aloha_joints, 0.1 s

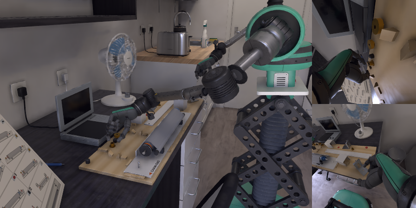R joints 24 104 -52 127 133 -16 4, 363 -249 152, -14 69 -71, 98 1 -18, 28, tips 15 17 124, 16 77 126, 6 44 74, -10 41 66, -21 39 60. L joints 48 50 -65 81 -2 -71 32, 569 456 48, -4 81 -58, -100 -2 3, 15, tips 15 -25 124, 16 -68 125, 6 -44 75, -10 -40 66, -21 -39 60. Torso joints 267. Base. Camera 98 1270 511, 33 -89 -33, -94 -34 0
[0.837, 0.875, -1.136, 1.411, -0.030, -1.237, 0.561, 0.16, 0.015, -0.025, 0.124, 0.016, -0.068, 0.125, 0.006, -0.044, 0.075, -0.010, -0.040, 0.066, -0.021, -0.039, 0.060, 0.415, 1.818, -0.901, 2.220, 2.328, -0.275, 0.062, 0.29, 0.015, 0.017, 0.124, 0.016, 0.077, 0.126, 0.006, 0.044, 0.074, -0.010, 0.041, 0.066, -0.021, 0.039, 0.060, 0.267, 0.000, 0.000, 0.000]

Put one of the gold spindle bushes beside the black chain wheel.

[0.841, 0.841, -1.158, 1.375, -0.092, -1.248, 0.568, 0.16, 0.015, -0.025, 0.124, 0.015, -0.068, 0.125, 0.006, -0.043, 0.075, -0.010, -0.040, 0.066, -0.021, -0.040, 0.059, 0.416, 1.818, -0.903, 2.220, 2.330, -0.275, 0.061, 0.29, 0.015, 0.017, 0.124, 0.016, 0.077, 0.126, 0.006, 0.044, 0.074, -0.010, 0.041, 0.066, -0.021, 0.039, 0.060, 0.267, 0.000, 0.000, 0.000]
